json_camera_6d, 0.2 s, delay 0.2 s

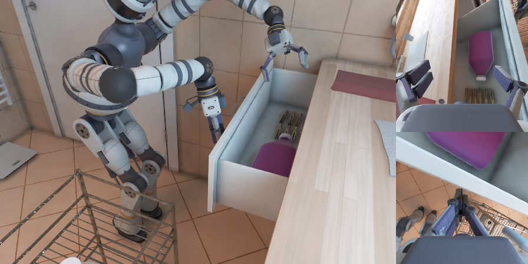R 68 20 1011, 25 89 38, -1 39 -92, 0. L 287 -191 1043, 9 94 -32, -78 26 57, 120. Camera 739, 0 -82 -58
{"right": {"position": [0.068, 0.020, 1.011], "rotation": [0.969, -0.226, -0.101, -0.005, 0.389, -0.921], "gripper": 0.000}, "left": {"position": [0.287, -0.191, 1.043], "rotation": [-0.620, -0.195, -0.760, -0.780, 0.265, 0.567], "gripper": 0.120}}

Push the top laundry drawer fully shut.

{"right": {"position": [0.149, 0.038, 0.981], "rotation": [0.897, -0.381, -0.224, -0.095, 0.329, -0.940], "gripper": 0.000}, "left": {"position": [0.287, -0.191, 1.043], "rotation": [-0.619, -0.196, -0.760, -0.780, 0.264, 0.568], "gripper": 0.120}}
